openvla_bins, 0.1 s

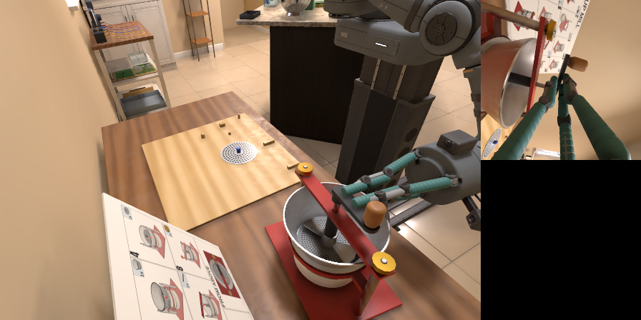R 176 60 402, -95 25 -18, 21 12 -97, 14. Camera 533, -7 -77 -63

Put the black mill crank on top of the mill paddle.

128 130 129 128 128 128 0
